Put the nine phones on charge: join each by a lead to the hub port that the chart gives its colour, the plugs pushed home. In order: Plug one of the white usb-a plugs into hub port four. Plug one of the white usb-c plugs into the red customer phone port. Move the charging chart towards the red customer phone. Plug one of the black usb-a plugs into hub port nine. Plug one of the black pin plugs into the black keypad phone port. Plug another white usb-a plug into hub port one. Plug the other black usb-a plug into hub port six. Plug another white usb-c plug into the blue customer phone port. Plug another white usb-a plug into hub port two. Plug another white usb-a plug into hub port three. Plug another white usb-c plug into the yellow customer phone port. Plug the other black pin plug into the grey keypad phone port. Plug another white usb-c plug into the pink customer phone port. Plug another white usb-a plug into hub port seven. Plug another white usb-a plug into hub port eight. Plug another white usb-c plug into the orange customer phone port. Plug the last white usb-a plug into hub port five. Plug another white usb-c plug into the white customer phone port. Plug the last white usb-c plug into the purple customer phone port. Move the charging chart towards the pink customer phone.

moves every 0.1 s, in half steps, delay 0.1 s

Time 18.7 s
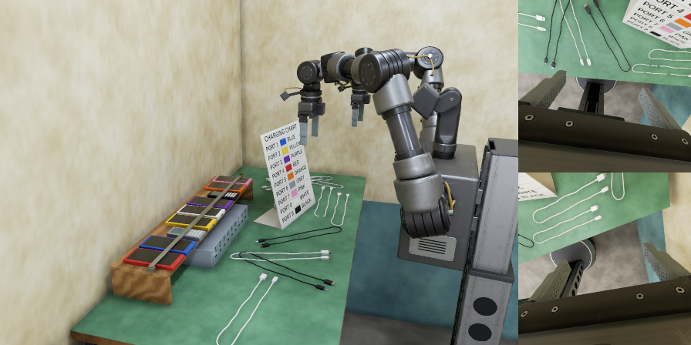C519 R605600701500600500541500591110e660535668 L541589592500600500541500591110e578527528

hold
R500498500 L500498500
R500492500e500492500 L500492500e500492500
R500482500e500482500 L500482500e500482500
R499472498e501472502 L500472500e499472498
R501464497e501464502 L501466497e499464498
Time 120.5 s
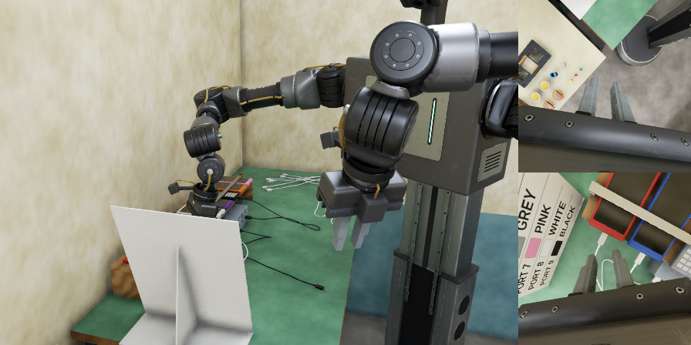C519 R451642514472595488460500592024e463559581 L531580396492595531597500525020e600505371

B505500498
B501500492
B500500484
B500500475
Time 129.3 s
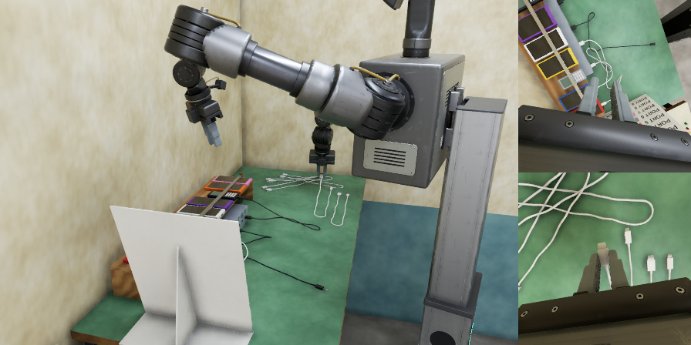C519 R568663710504595531599500487015e615568668 L469579543526595518557500418020e468505470

R416474399498462501500e480488503
R415474398500462500500
R414474396500462500500
R415474398499462498500
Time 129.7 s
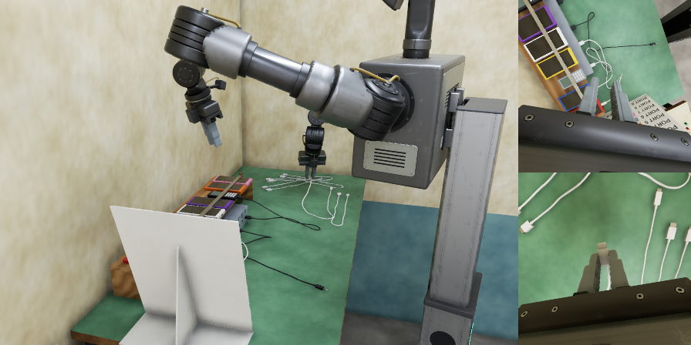C519 R551658689495595531599500514015e610566668 L469579543526595518557500418020e468505470

R415474398497462499500
R416474399498462501500e438494487
R415474395500462500500
R415472398500462500500
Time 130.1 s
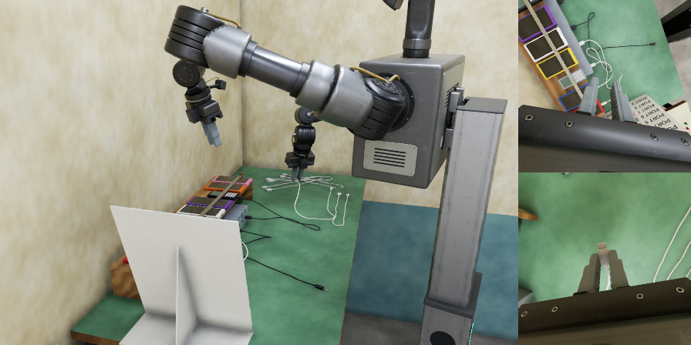C519 R534652668487595528591501540015e597566665 L469579543526595518557500418020e468505470

R417474396499462498500
R418472398499462498500
R415474395500462500500e415484466
R415474395498462501500e410468462
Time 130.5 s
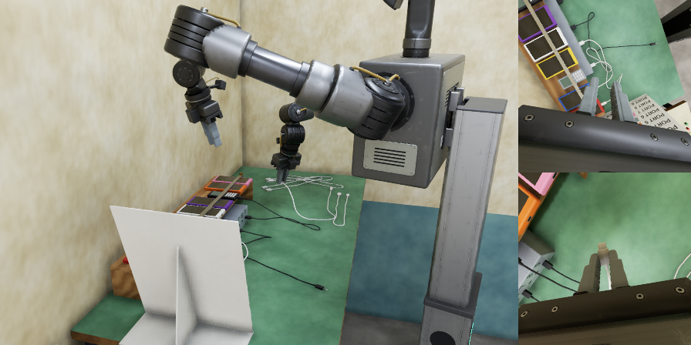C519 R517647646481595523577500564015e581565659 L469579543526595518557500418020e468505470

R418474395500462500500e415470459
R420476394500462500500e419484449
R427482390500466500500e422492443
R431486385498468501500
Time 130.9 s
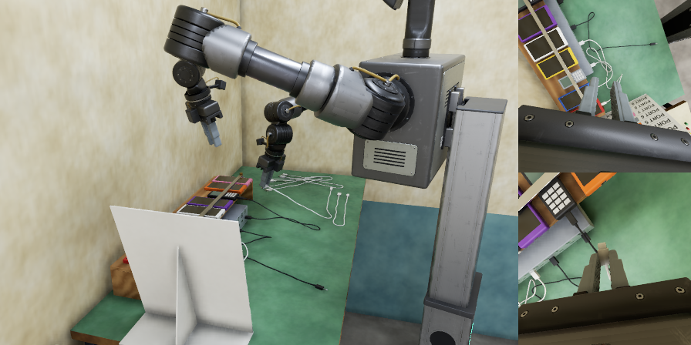C519 R501642624475595518558500582015e564561648 L469579543526595518557500418020e468505470

R439494380500472500500
R445502378500476500500
R454510373500480500500
R461514373498482501500e440512412
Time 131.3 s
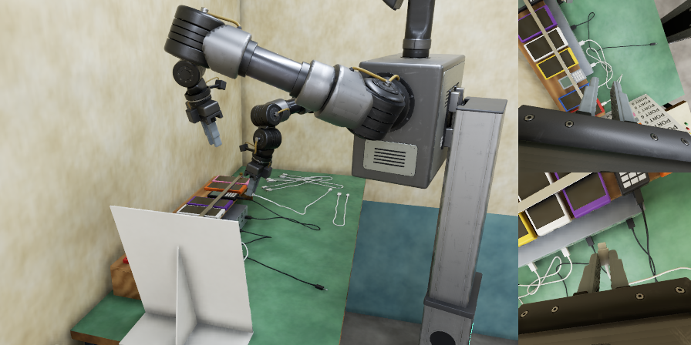C519 R490642599473595513543500590015e549562632 L469579543526595518557500418020e468505470

R466518370498484501500e445512407
R468520374501484502500e449510402
R468526374501486502500
R467534384500486500500
